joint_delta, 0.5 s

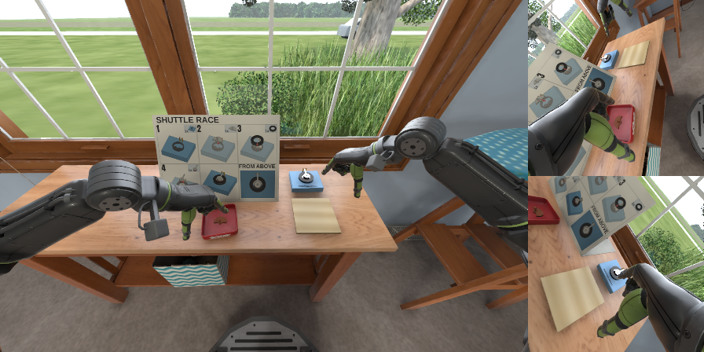R joints 63 60 -47 112 77 -76 10, 480 -230 137, 1 0 -100, 81 58 0, 72, tips 15 -12 123, 15 105 124, 6 44 74, -10 40 66, -21 39 59. L joints 57 60 -49 137 74 -74 22, 361 143 113, 1 -1 -100, -66 75 -1, 70, tips 15 12 123, 15 -101 125, 6 -44 74, -10 -40 66, -21 -39 60. Torso joints 222. Base. Camera 104 -1 507, 74 0 -68, -1 -100 0

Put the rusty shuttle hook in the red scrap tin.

done
